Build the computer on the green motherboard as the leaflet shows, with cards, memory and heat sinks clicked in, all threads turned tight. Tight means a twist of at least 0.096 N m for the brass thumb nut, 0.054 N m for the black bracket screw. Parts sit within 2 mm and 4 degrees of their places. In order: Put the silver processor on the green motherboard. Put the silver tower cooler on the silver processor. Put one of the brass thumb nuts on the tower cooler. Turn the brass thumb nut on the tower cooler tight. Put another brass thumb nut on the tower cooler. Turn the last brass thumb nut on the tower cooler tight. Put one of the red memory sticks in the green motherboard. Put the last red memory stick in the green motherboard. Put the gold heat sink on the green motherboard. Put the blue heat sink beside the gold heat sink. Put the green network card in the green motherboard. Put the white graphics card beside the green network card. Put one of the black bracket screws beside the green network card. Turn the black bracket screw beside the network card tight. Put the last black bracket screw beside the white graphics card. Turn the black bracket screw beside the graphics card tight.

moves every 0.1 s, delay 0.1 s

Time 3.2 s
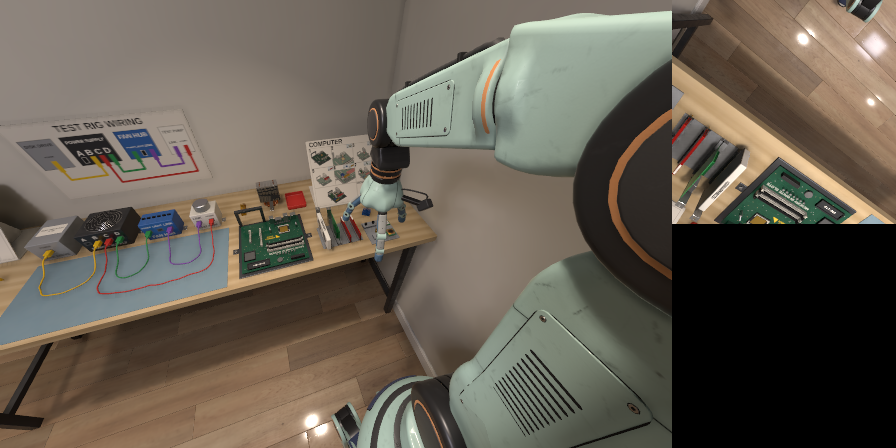C545 R523598346500600500412500453142t500418647i571541647m429541647e539509264

hold
B503501499
B511503496
B522505493
B533507489
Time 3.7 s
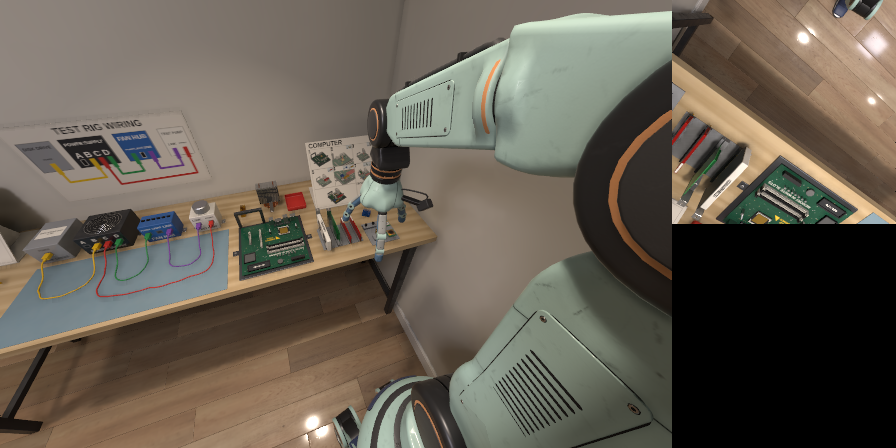C545 R523598346500600500412500453142t500418647i571541647m429541647e538509265

B542510486
B551512483
B557513481
B562513479
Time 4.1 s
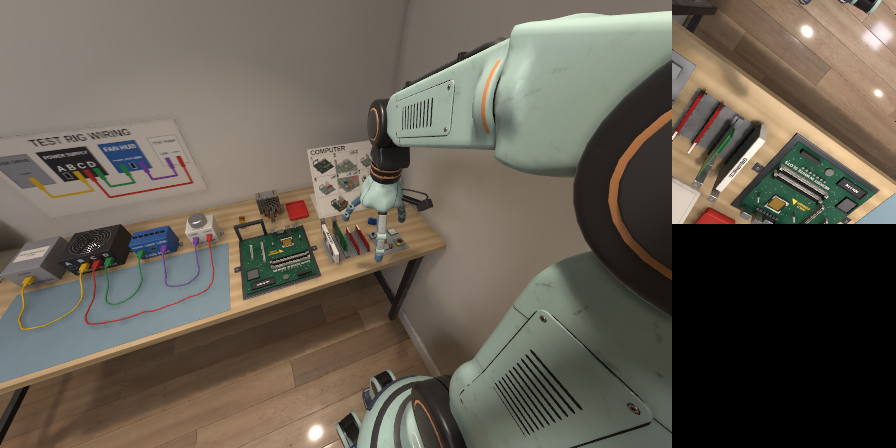C545 R523598346500600500412500453142t500418647i571541647m429541647e541509262

B564514478
B565514478
B563514478
B560513479
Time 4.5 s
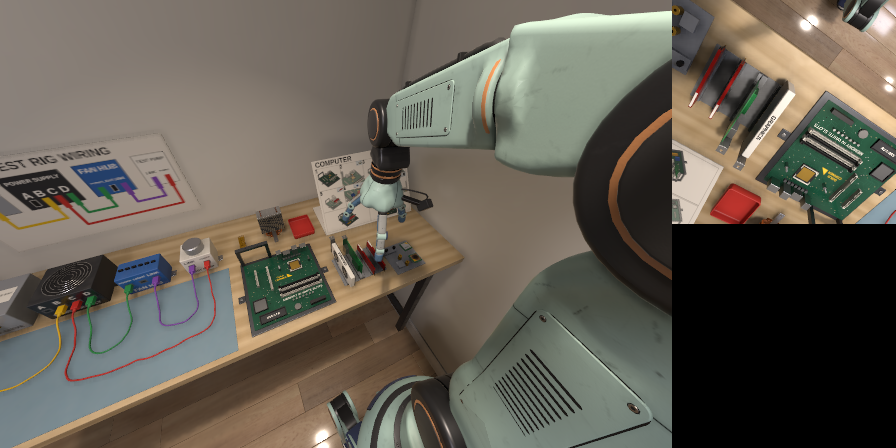C545 R523598346500600500412500453142t500418647i571541647m429541647e542509262

B556513481
B549511484
B541509486
B529507489
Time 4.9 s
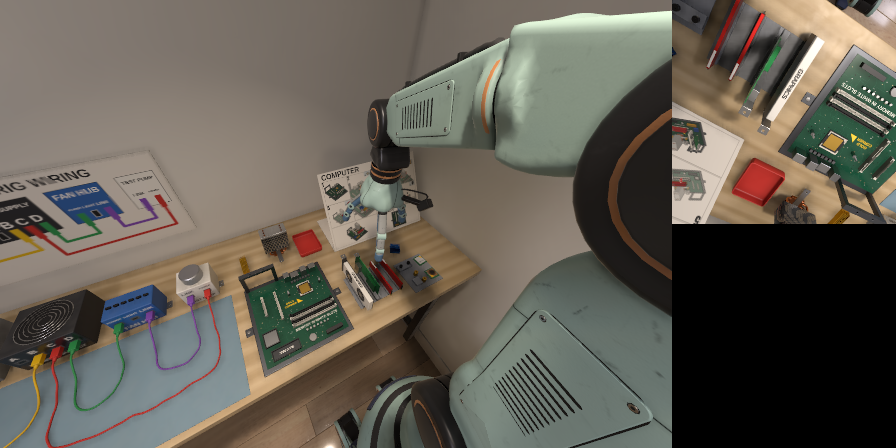C545 R523598345500600500412500453142t500418647i571541647m429541647e541509262

B519505493
B509502497
hold
hold
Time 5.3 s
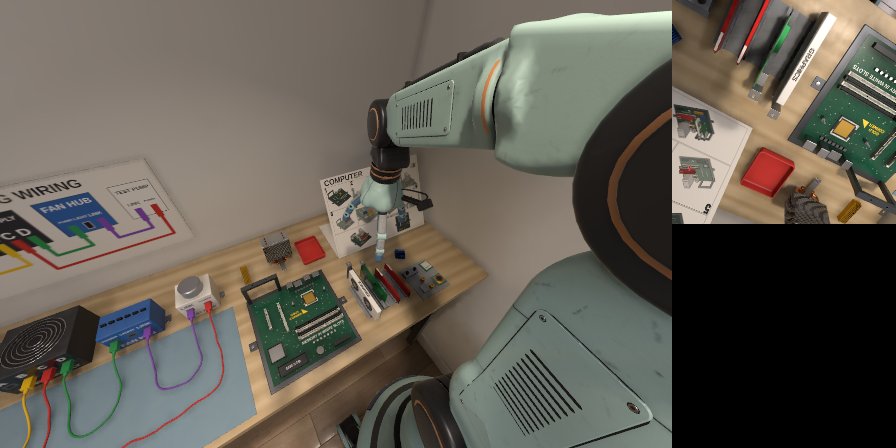C545 R523598345500600500412500453142t500418647i571541647m429541647e540509264

hold
hold
hold
hold
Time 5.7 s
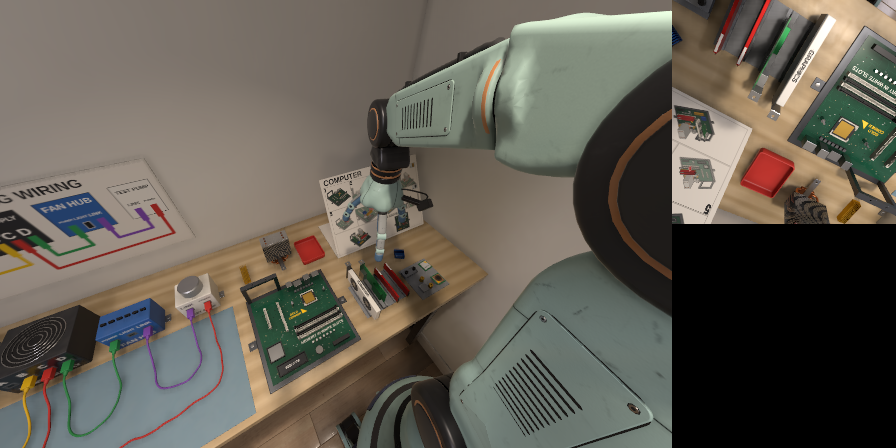C545 R523598346500600500412500453142t500418647i571541647m429541647e539509264

hold
hold
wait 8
R505505502500502500500t500503500i497498500m503498500
R511512505500504500500t500512500i490494500m510494500
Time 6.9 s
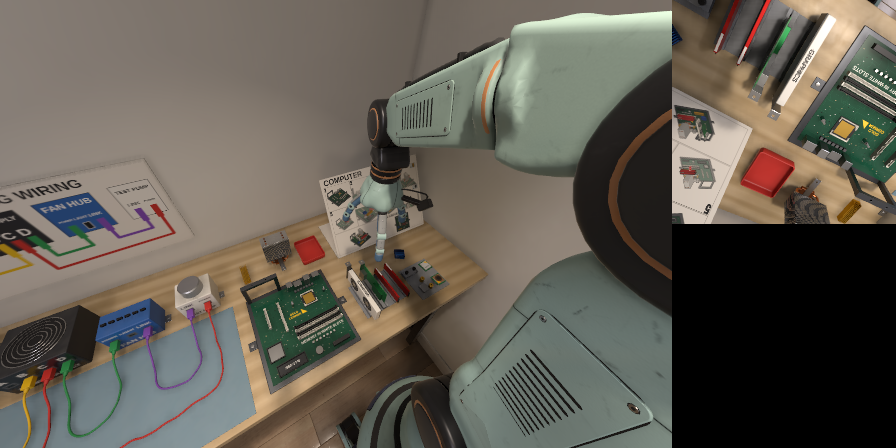C545 R523598346500600500411500454142t500418647i571541647m429541647e539509265

R519521509500506500500i490494500m510494500
R528530512499509500500t500510499i491495499m509495499
R534536514499512500500t500506500i491495500m509495500
R536539515500513500500t500505500i490495500m510495500
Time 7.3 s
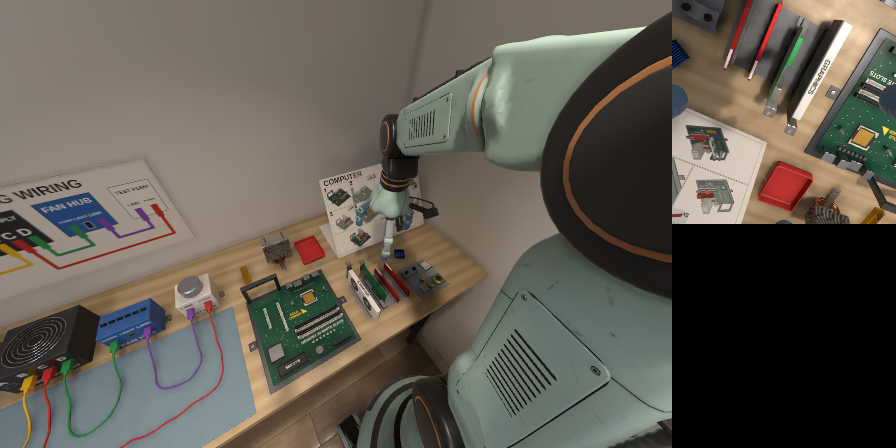C545 R531607349500600499408499462122t500431647i559534647m440534647e538510270

R538541516500513500500t500505500i490494500m510494500
R538540517500513500500t500507500i490494500m510494500
R538540517500513500500t500508500i490494500m510494500
R538541517500513500500t500508500i490494499m510494499
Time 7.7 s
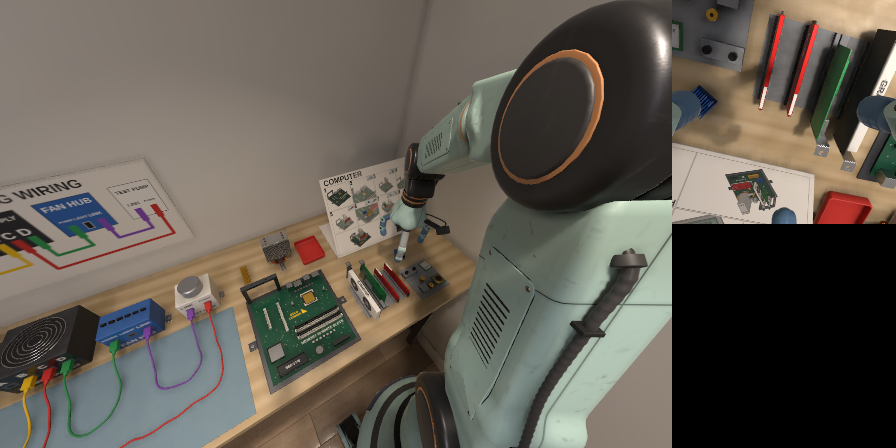C545 R547624356498600498402498480098t500438647i548527647m452527647e540513285

R538541516500513499500t500508500i490494495m510494495
R537540516500513499500t500509500i490494491m510494491
R537540516500513500500t500509500i495497494m505497494
R538541517500513500500t500511495i496498494m504498494
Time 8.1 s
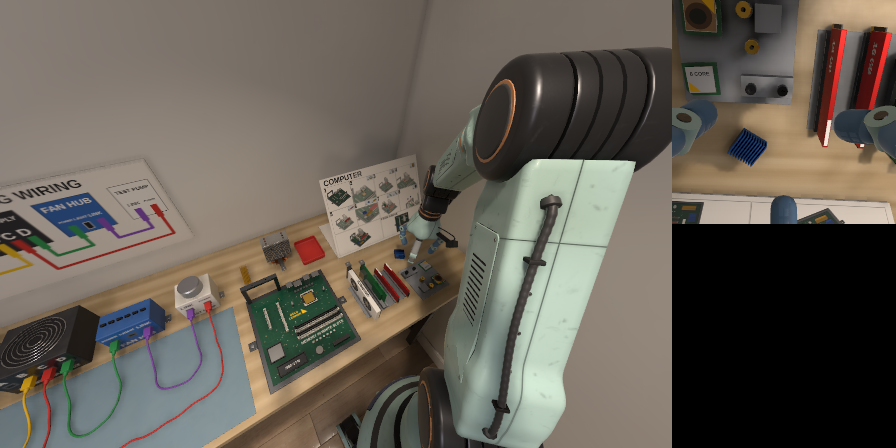C545 R565644364497600497400497502067t500450647i533519640m467519640e550523307

R535538516500512499500t500512491i497499496m503499496
R531533514500511499500t500510492i499500500m501500500
R523525511500508499500t500509498i491495495m509495495
R514516507500505500500t500498502i500499499m501499499
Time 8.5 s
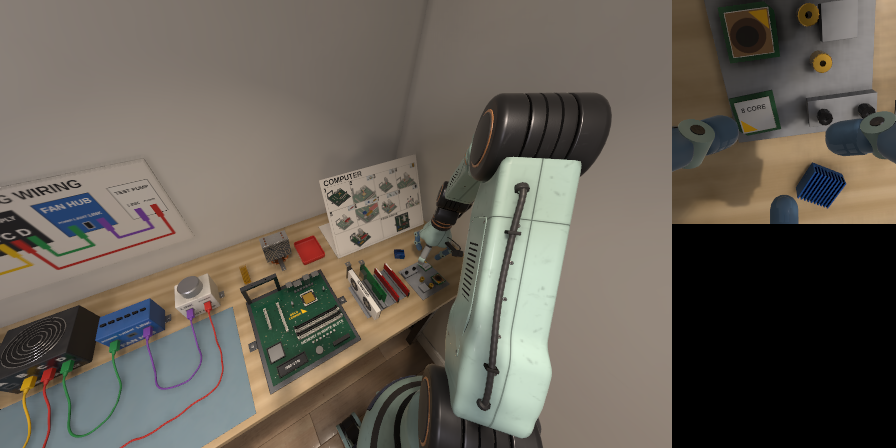C545 R579659370496600497402497519054t500465638i530518637m470518637e558534319

R507507503501503500500t500500498i501500499m499500499
Rt500499496
hold
Rt500500498
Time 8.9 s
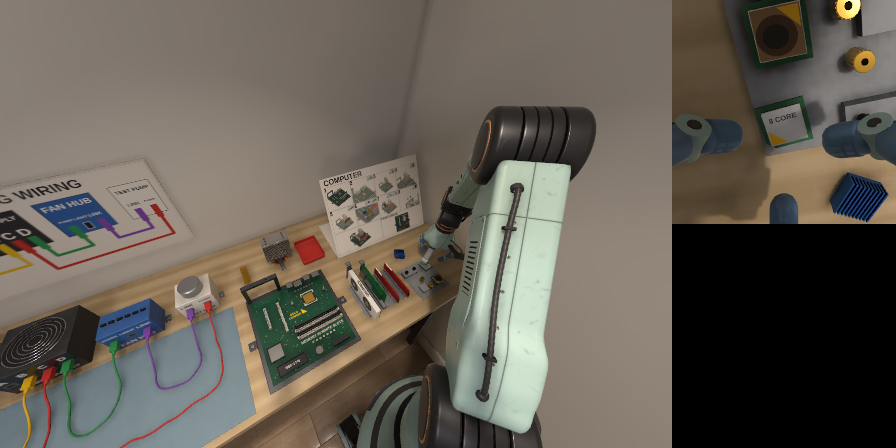C545 R582662371496600497403497523051t500465637i529517635m471517635e560535320

R499501500
R500504499
R500509499501500500500
R501514498502500500500
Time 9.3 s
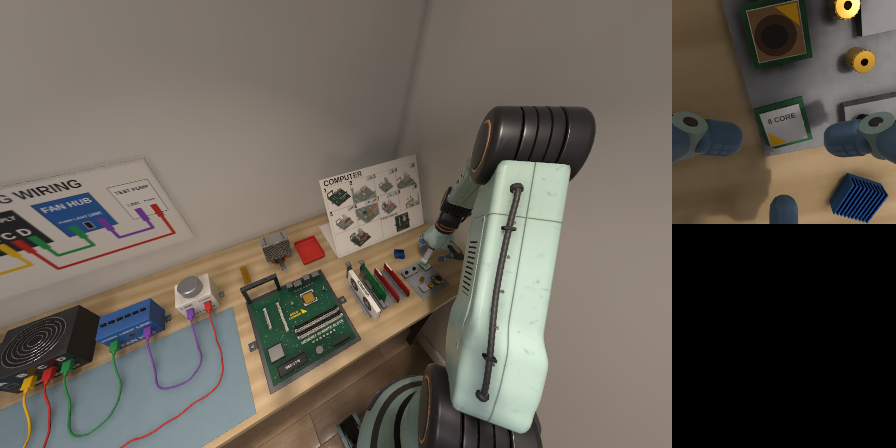C545 R582663371496600497403497522052t500465635i529517635m471517635e560535320

R501517499502499500500
R500518499502499500500
R500516499501500500500
R500511500
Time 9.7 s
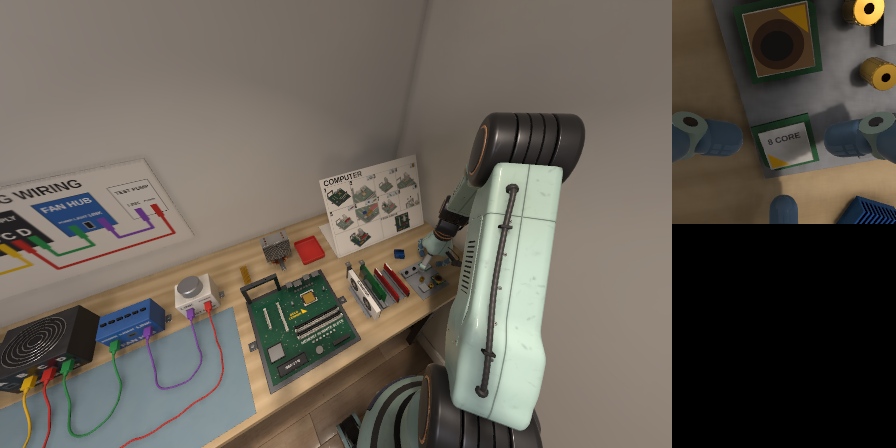C545 R582670371496600500402496522052t500465635i529517635m471517635e561538323

R500506500
hold
hold
R500500500
hold
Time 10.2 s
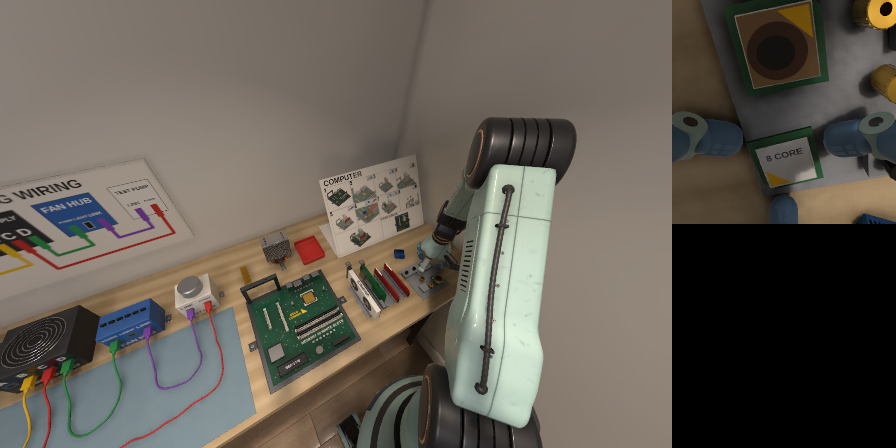C545 R582673371496600500402496522052t500465635i529517635m471517635e562540325

Rt500505497i496498497m504498497
hold
Rt500503499i496498498m499500500
Rt500499501i495497500m497502502
hold
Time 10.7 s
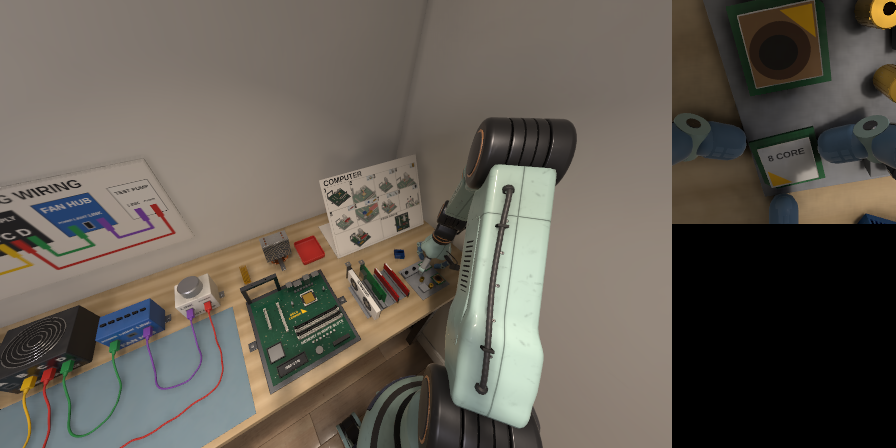C545 R582673371496600500402496522046t500468634i525515633m472516634e561540325

Ri496497500
Ri495497500
Ri495497500
Ri495498500
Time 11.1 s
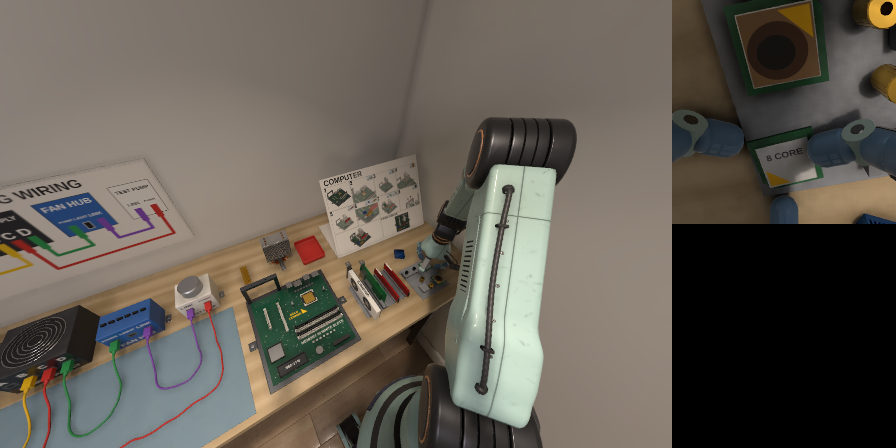C545 R582673371496600500402496522044t500466635i519511633m470517635e562540325

Ri495498500
Ri495497500
Ri495497500
Ri495497500
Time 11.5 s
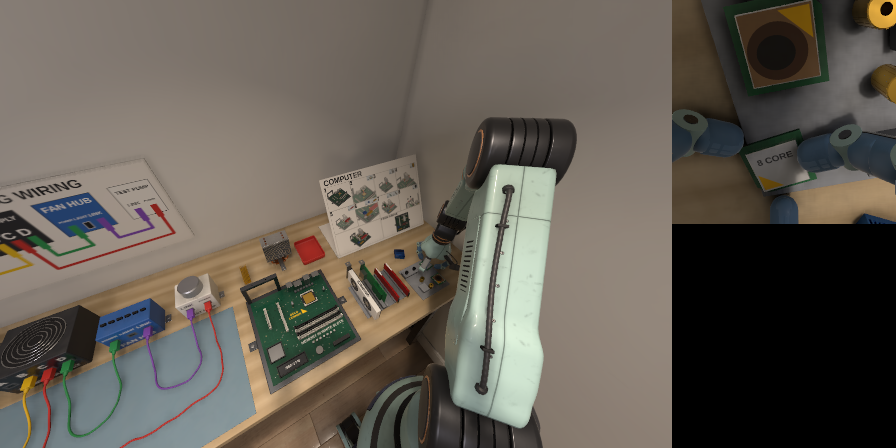C545 R582673371496600500402496522040t500466635i514508633m470517635e562540325

Ri495497500
Ri495497500
Ri495497500
Ri495497500
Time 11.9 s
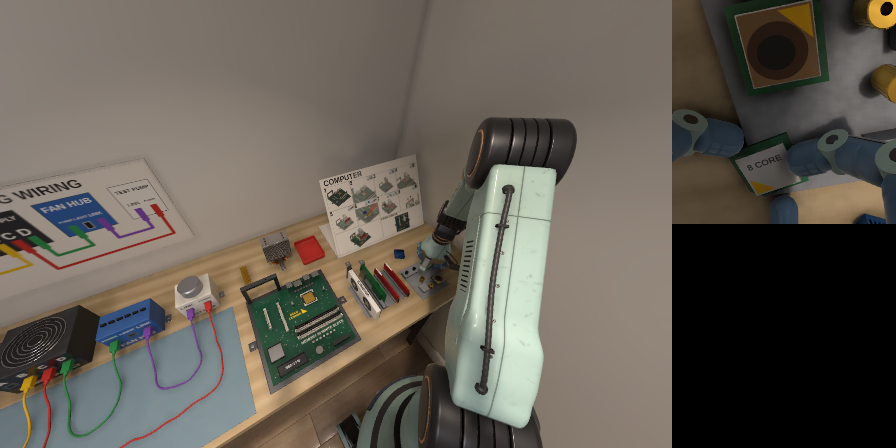C545 R582673371496600500402496522035t500466635i508505633m470517635e562540325

Rt500503498i498499498m502499499
Rt500505497i497498496m505497498
Rt500505497m506497498
Rt500505497i498499498m504497498
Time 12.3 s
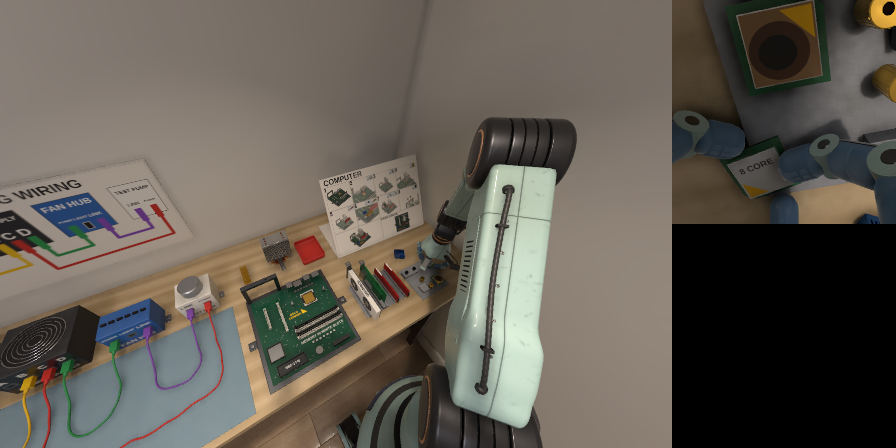C545 R582673371496600500402496522029t500468634i504503631m473515634e561540325

Rt500503498i498499499m503498497
hold
Rt500500501i500500503m504498500
Rm503499502
hold
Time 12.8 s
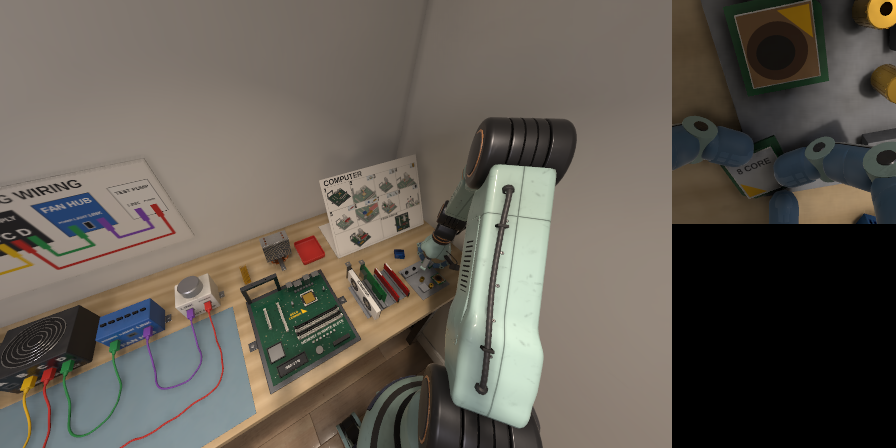C545 R582673371496600500402496522021t500472631i503502630m478513631e562540325

Rm499500500
hold
R500501500t500496502m500499500
Rt500498501i498499499m504498499
Rt500500501i496498497m506497497
Rt500502499m505497497
hold
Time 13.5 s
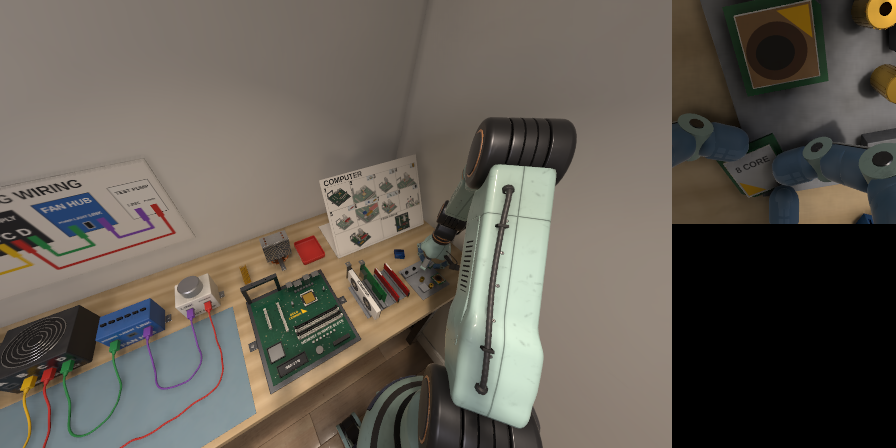C545 R582673371496600500402496522020t500469634i501501631m481512632e562540325

Rm502497499
hold
hold
Rm501496499
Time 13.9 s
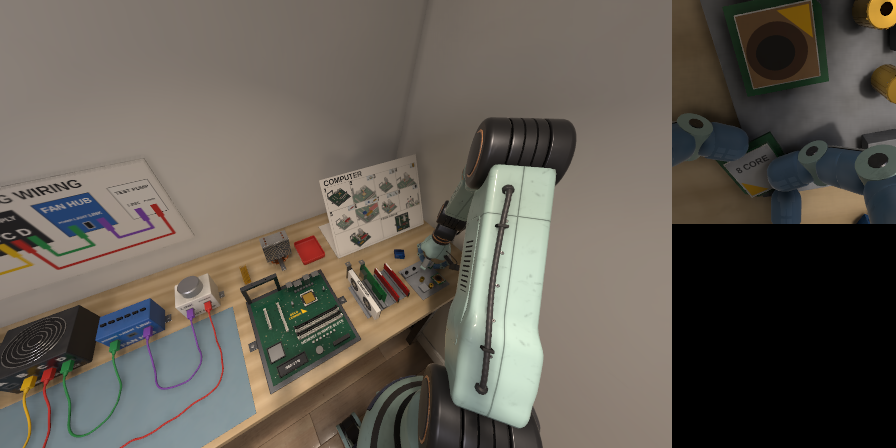C545 R582673371496600500402496522020t500469633i499500629m482512632e562540325

hold
hold
R500498500
R500496500
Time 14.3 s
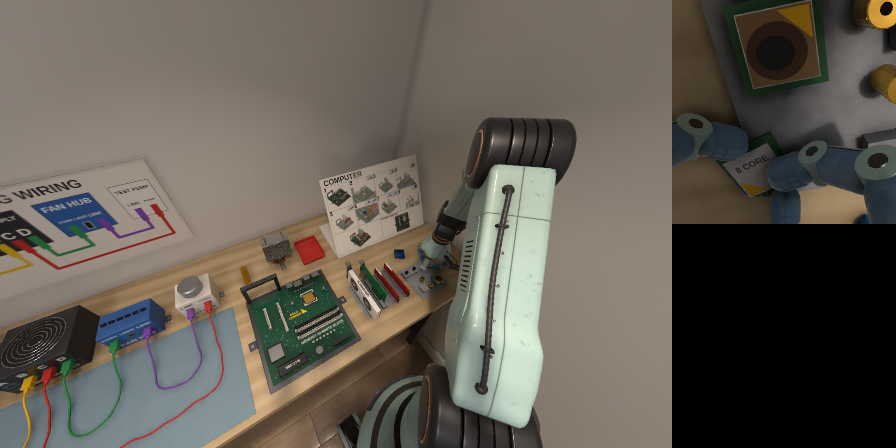C545 R582673371496600500402496522020t500469634i499499629m481512632e562540325

R500492500
R500488500
R500488500
R500490500
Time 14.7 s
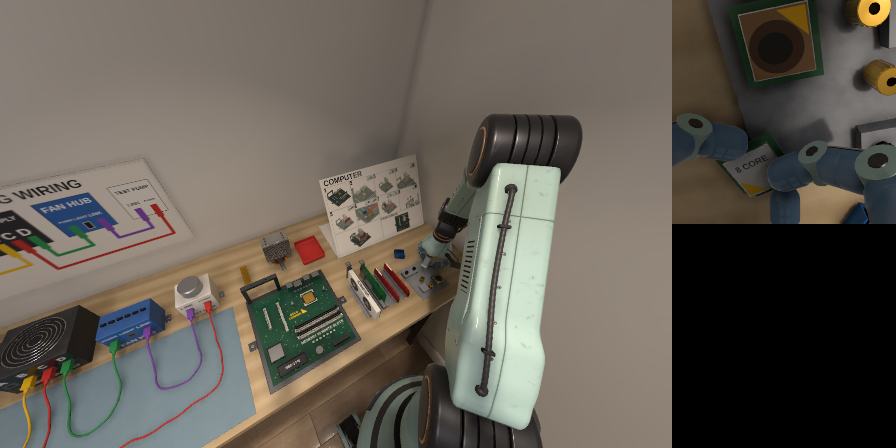C545 R582670371496600500402496522020t500469634i499499629m481512632e561538323

hold
hold
hold
R504500502
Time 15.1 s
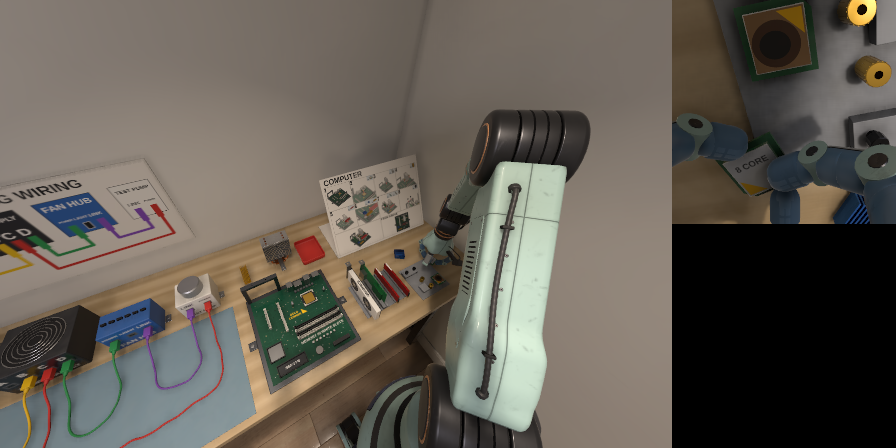C545 R582667371496600500402496522020t500469634i499499629m481512632e560537322

R508501504500500499500
R513503507501500498500t500503498m501495499
R517505510
R519505511501500498500
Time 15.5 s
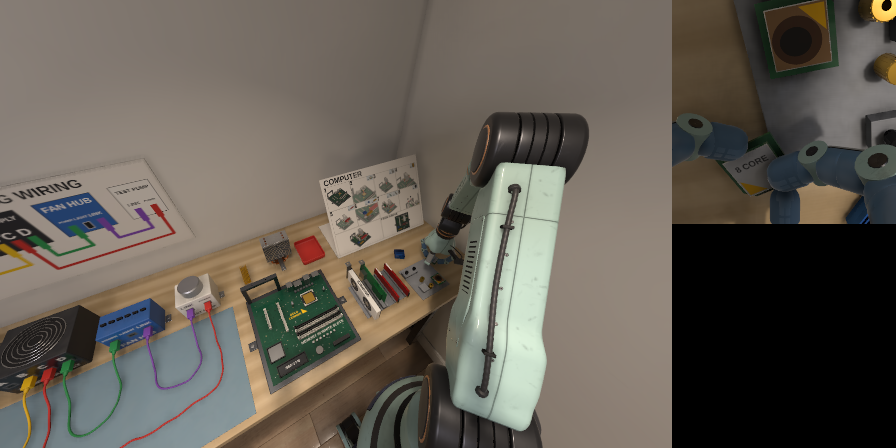C545 R585668372498600501402498522020t500469634i499499629m481511632e562538323

R517506509501500498500
R512507506
R507509503501500499500
R503509502
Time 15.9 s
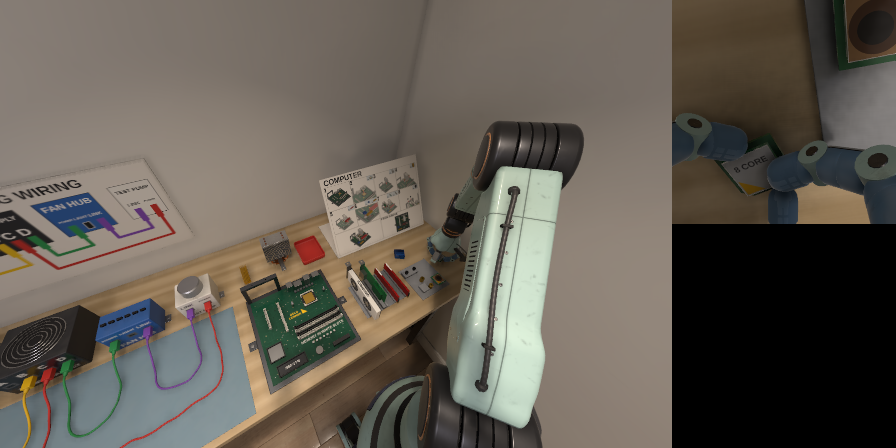C545 R593670376499600502402499522021t500469633i499499629m480511633e566542325

R500507501
R499505500
R500503500
hold
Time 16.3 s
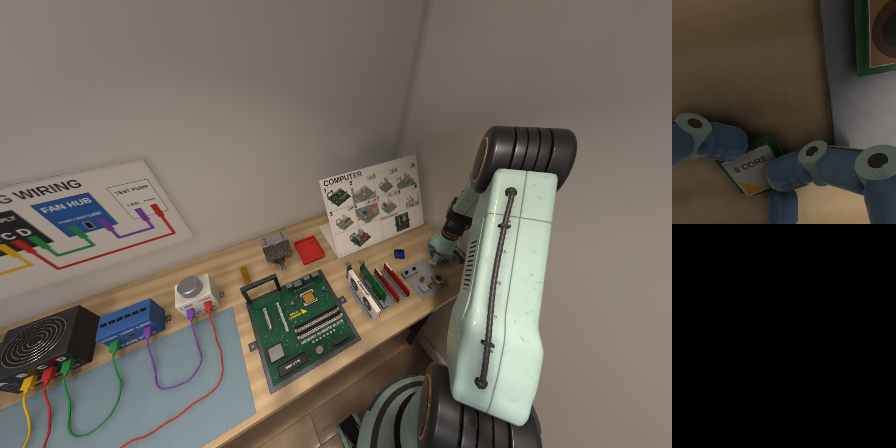C545 R593674377500600502402500522021t500469633i499499629m480511633e566544327

R500500500
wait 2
Rt500503499m502497499
Rt500501500m501499500
Rt500499501i501501500m499501500
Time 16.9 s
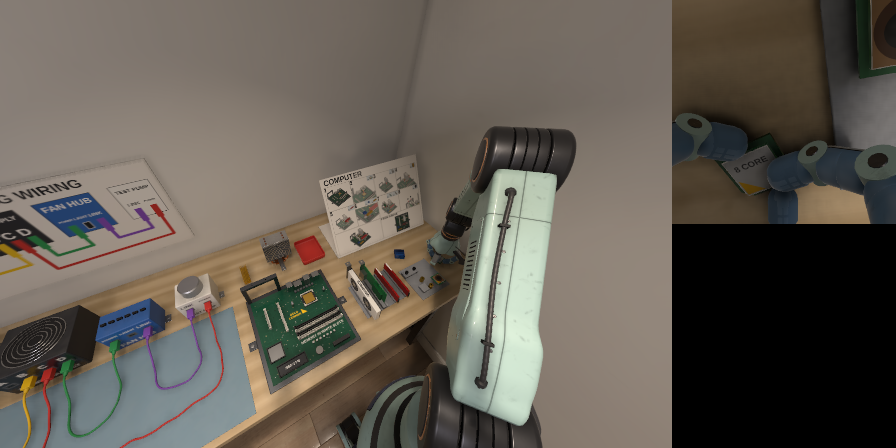C545 R593674377500600502402500522021t500469633i499499629m480511633e566544327

Rt500497504i503502500m497502500
Rt500495507i505503500m495503500
Rt500491511i521512502m491505502
Rt500489510i527515506
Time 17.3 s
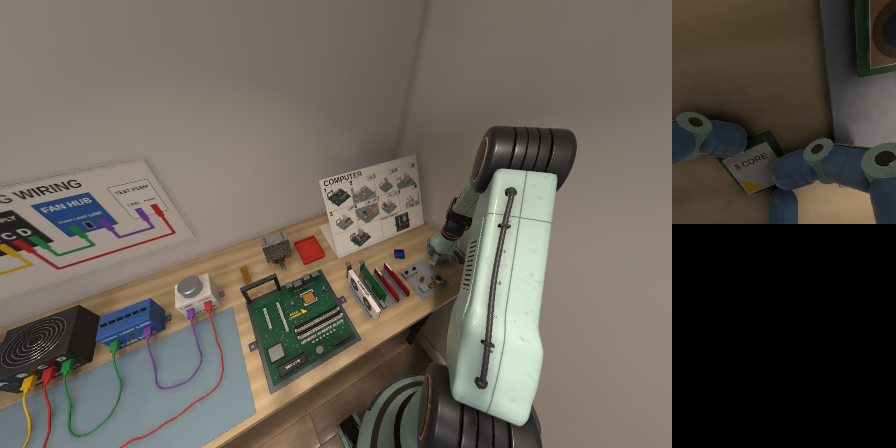C545 R593673377501600503402500522029t500468638i506504629m475514633e566544327

Rt500487509i523513506m495503502
Rt500488506
Rt500488503i506503501
Rt500489502
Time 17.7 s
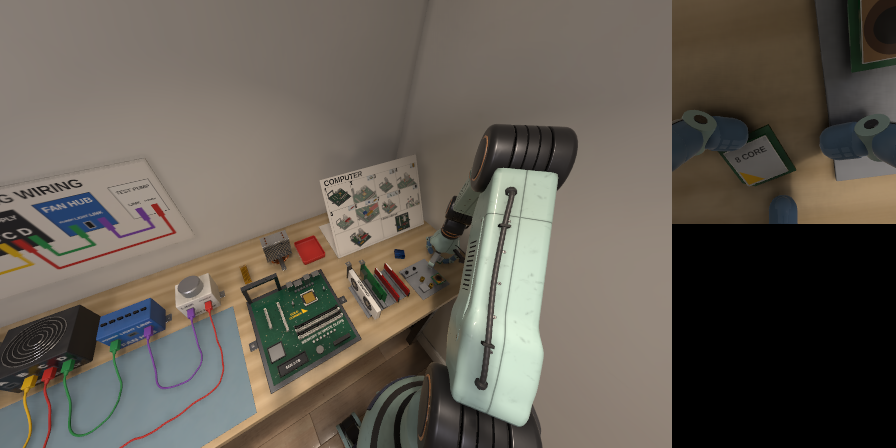C545 R593672377502600502402501522049t500467642i528516635m470516635e566543326

Rt500490501
Rt500490501
Rt500489502
Rt500490502
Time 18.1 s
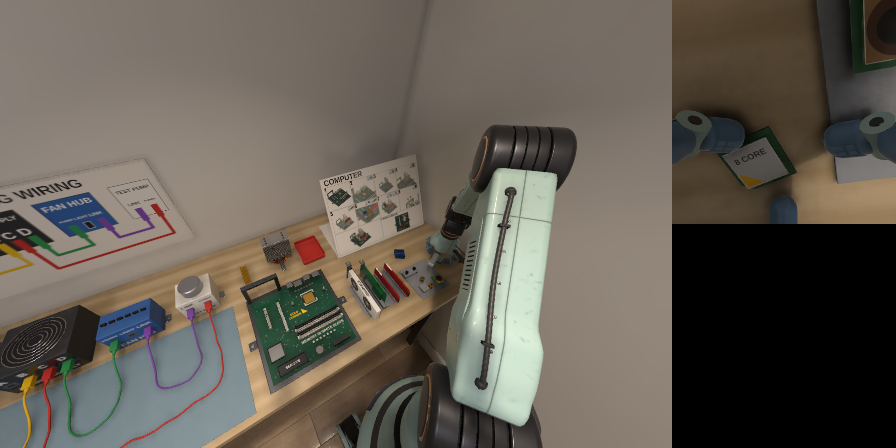C545 R593673377501600502402501522052t500465639i529517634m470517635e566543327

hold
Ri500501501
hold
Rt500494503
Rt500495503
R501502500t500496503
R502498500500498501500t500497503i501500501
R506493503499491501500
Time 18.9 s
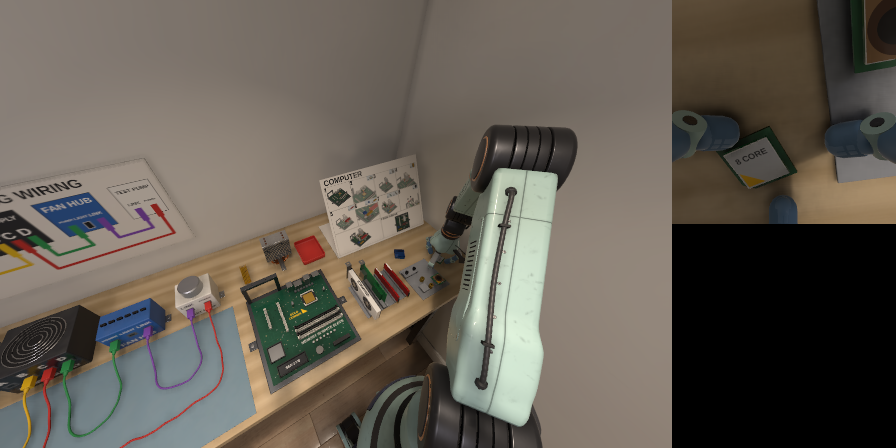C545 R593672377501600502402500522055t500462640i529518635m470517635e566543326

R509489506498485500500t500500501
R509490506498485500500
R507494505499488500500t500502498i499500500
R504498502500493500500t500504495
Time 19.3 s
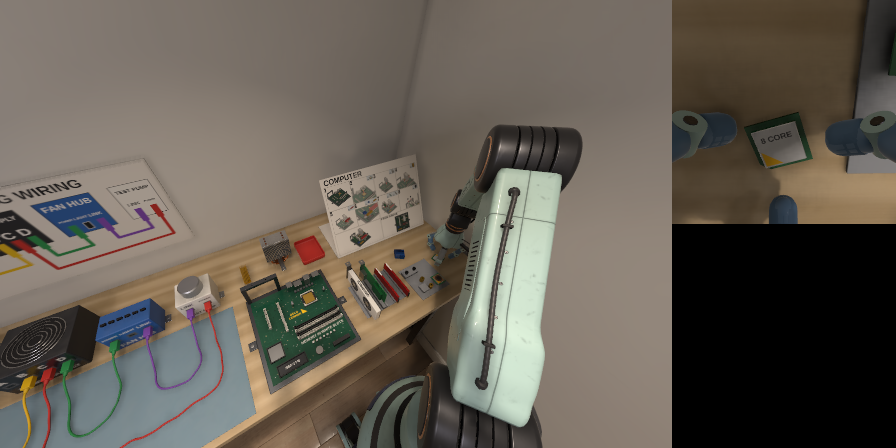C545 R597668379500600500400500500055t500461641i530517636m470517635e567543326

Rt500504495
R500500500t500503496
hold
R500501500499500500500
R501504500499501499500
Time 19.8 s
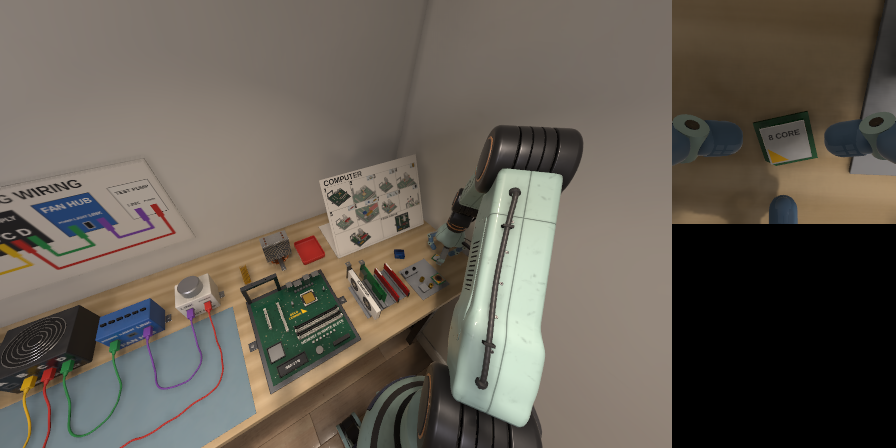C545 R597668379500600500400500498052t500466636i529517635m470517635e567543326

R501507501499502498500
R500511501499502498500
R500513501499501498500
R500510500
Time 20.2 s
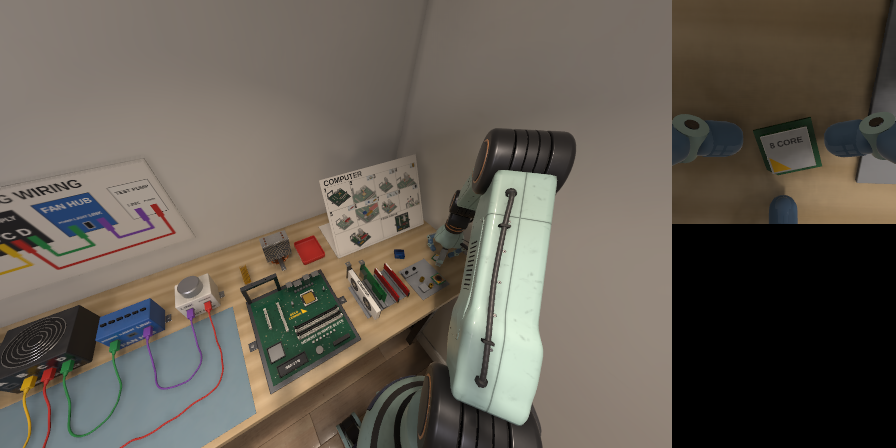C545 R597671379502600498400502501052t500466636i529517635m470517635e567546328

R500506500
hold
hold
Rt500503498i496498497m505498498
Rt500504497
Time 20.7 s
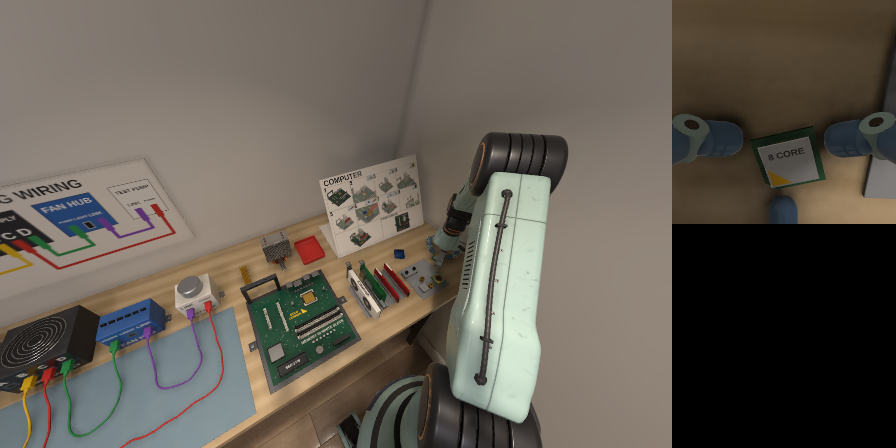C545 R598674380503600498400503501052t500466636i529517635m471517635e568547329

Ri497498498
Rt500503499i495497499m505497499
hold
Rt500502500i496497500m504497500
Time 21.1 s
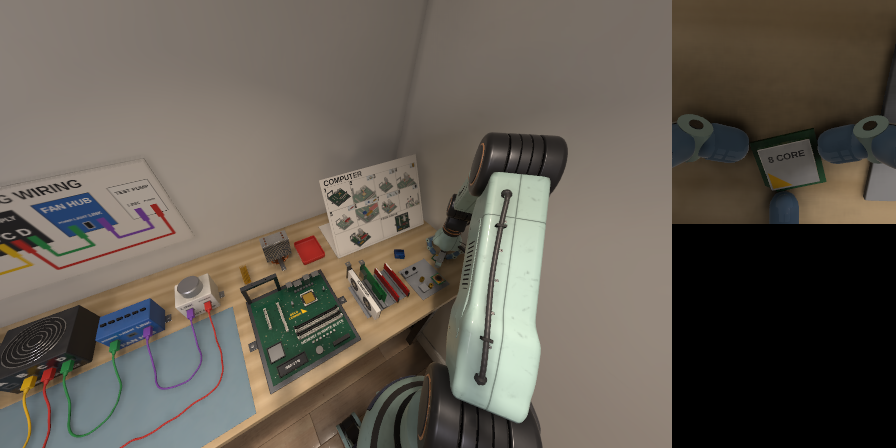C545 R597674379503600498400503501042t500470633i525515633m476514633e568547329

Rt500497501i496497500m504498500
Ri496498500m504498500
Ri496498500m504498500
Ri496498500m504497500
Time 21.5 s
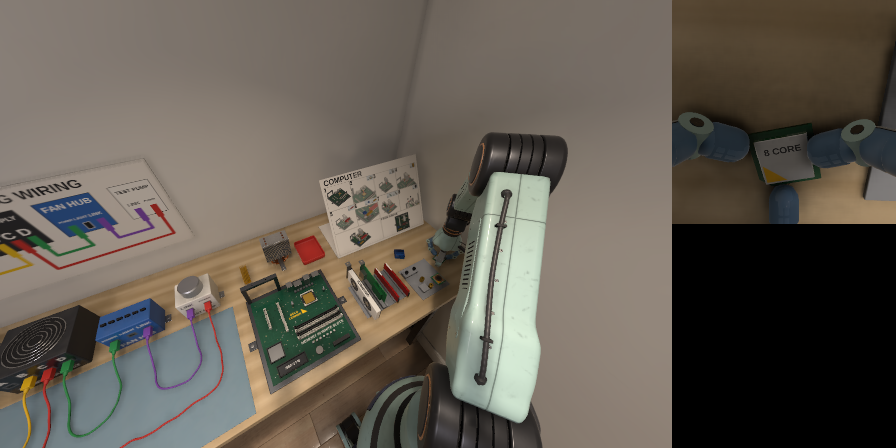C545 R597674379503600498400503501035t500469633i520511632m481511633e567547329

Ri496498500m504497500
Ri496497500m504497500
Ri500499500m501500500
Rt500503499i497498498m503499498
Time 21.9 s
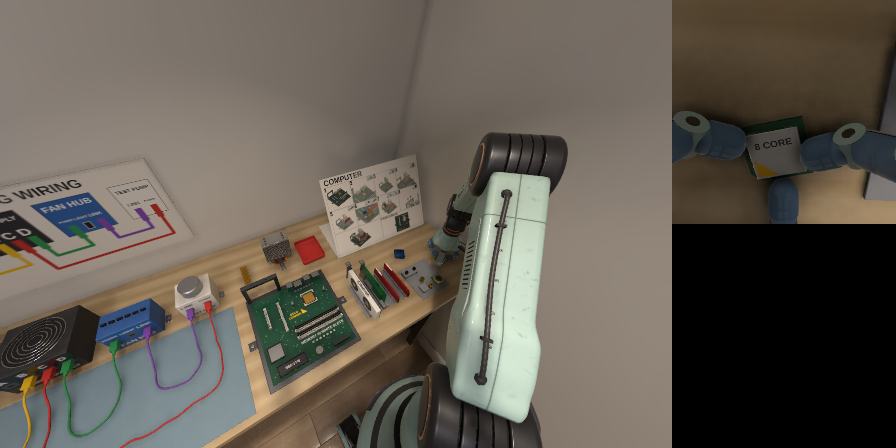C545 R598674380503600498400503501030t500467634i516509633m484509633e568547329

R500501500t500505498i496498497m505498496
Rt500503499i497499498m503498498
Ri497498498
R500501500m503498498
hold
hold
R500502500t500504498i496497497m504497497
hold
hold
Rt500504499
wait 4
R500500500
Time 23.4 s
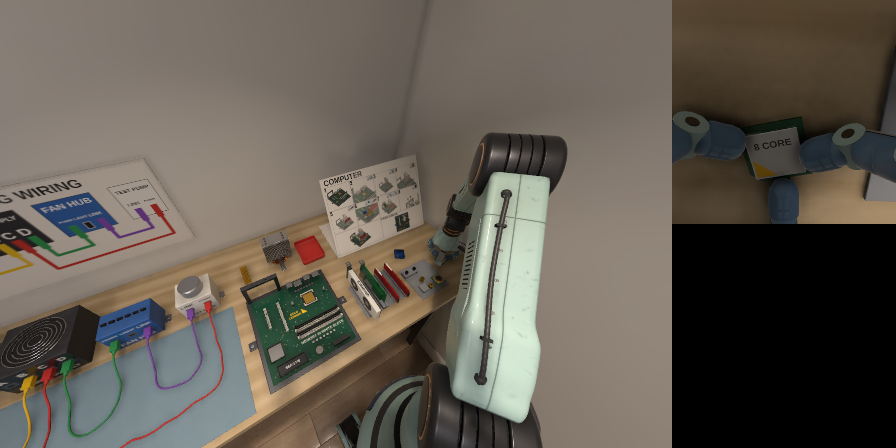C545 R598674380504600498400504501030t500467633i516509632m484509633e567547329

R500497500
R500492500
R500488500
R500487500
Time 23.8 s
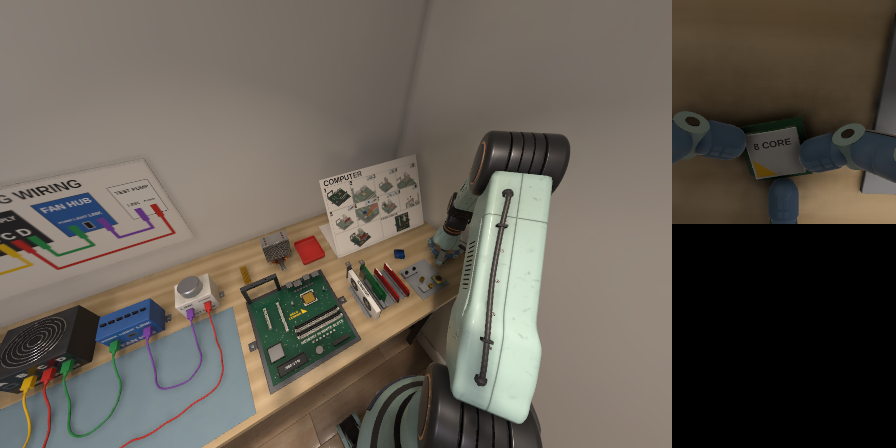C545 R597672379503600498400503501030t500467634i516509632m484509633e567546328

R500489500
R500493500
hold
hold
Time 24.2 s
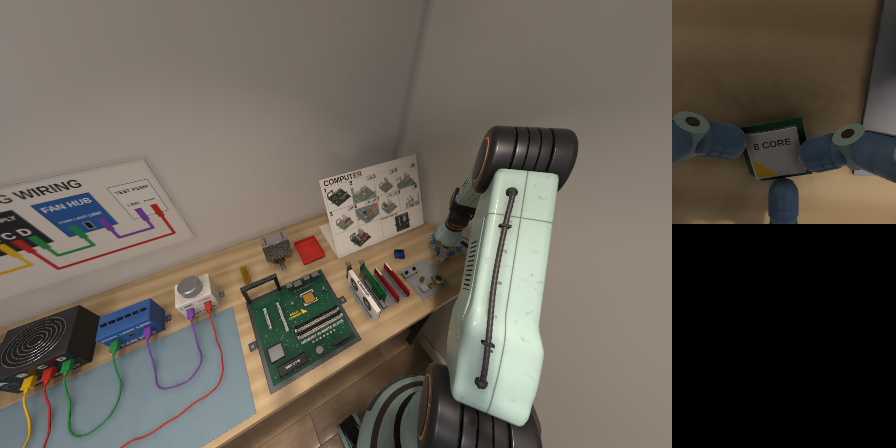C545 R597668379503600498400503501030t500467634i516509632m484509633e566544326

hold
R494498498500505500500
R487495496500511500500
R477490492501519500500
R468486488501526500500
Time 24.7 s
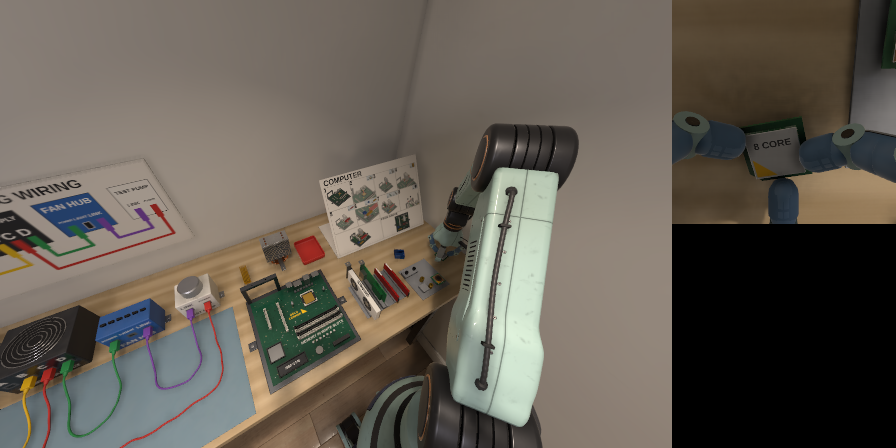C545 R593667378503600498401503512030t500467634i516509632m484509633e563541324

R460483485501532500500
R456482484502536500500
R454481483502537500500
R455481484501537500500
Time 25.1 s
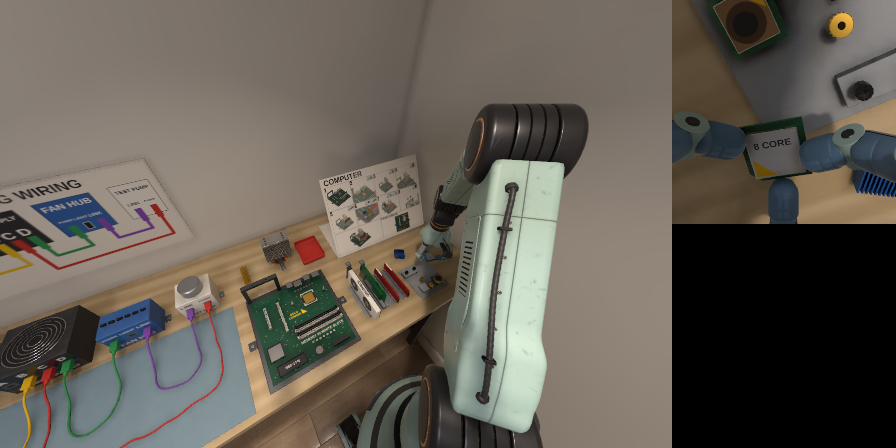C545 R578660373503600499415503552030t500467634i516509632m484509633e555533319

R455481484501537501500
R454481484502537501500
R454481483502537501500
R455482483501537501500i497497498m504496497
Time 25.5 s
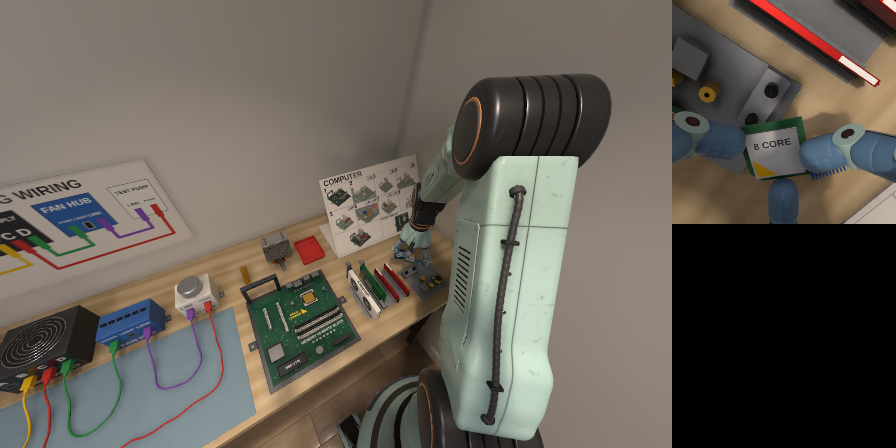C545 R559652366503600501455501589030t500467634i516509632m484509633e545524309

R454485483501538501500
R453489484501538502500
R453497484502538502500
R454504483502538502500
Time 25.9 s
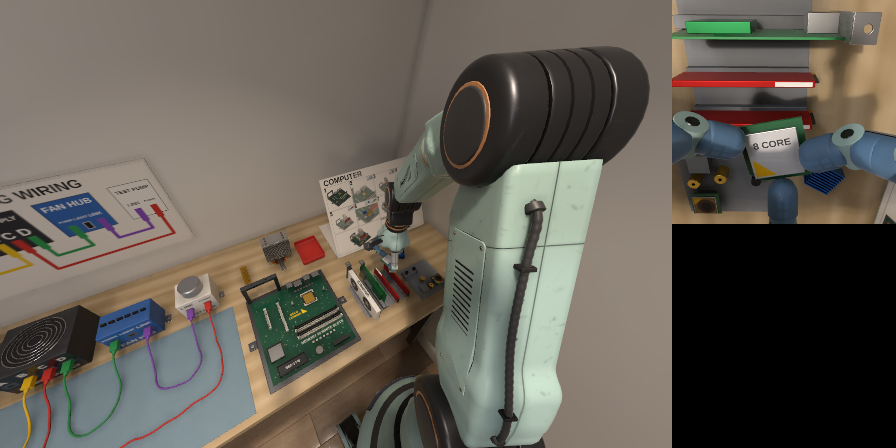C545 R536645358503600502517497599030t500467634i516509632m484508633e535518297

R453508483502538502500
R452511483501539502500
R452513483501539502500
R453512484502538503500
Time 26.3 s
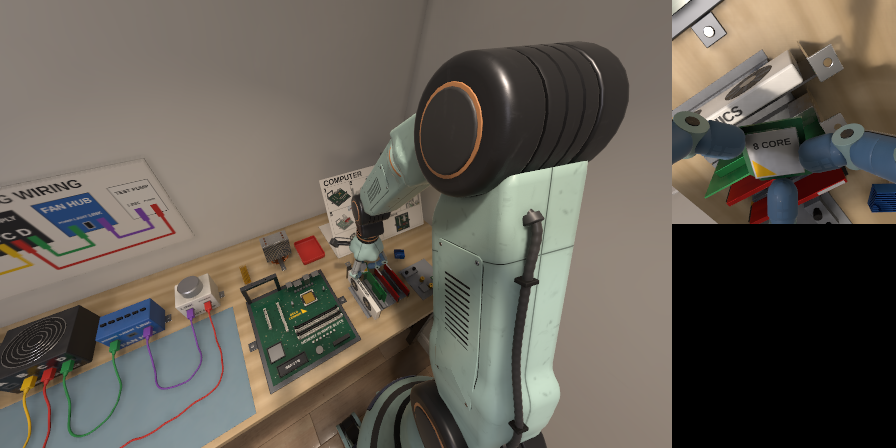C545 R516649350503600503568495573030t500467634i516509632m484508633e528519296

R453512483502539503500
R452513482502539503500
R453513483501538503500
R453513484501538503500
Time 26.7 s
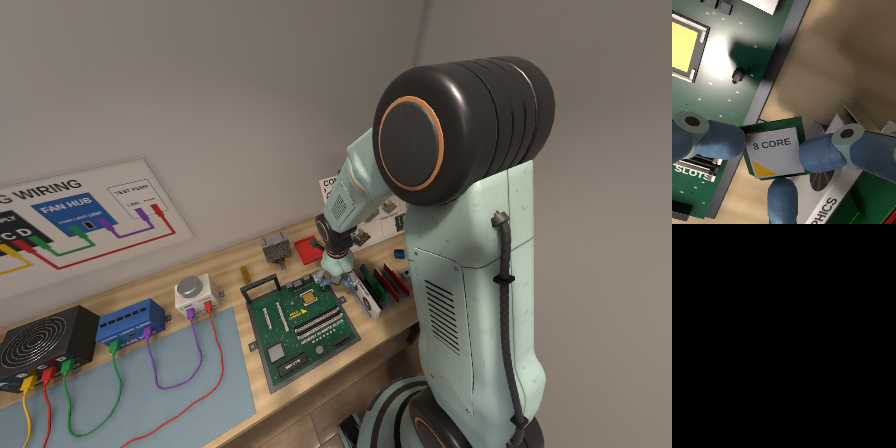C545 R498654344503600505595496531030t500467634i516509632m484508633e521521297

R461514486501532502500
R469515488501525502500
R481513493501516502500t500505498i498497499
R491510497500508501500
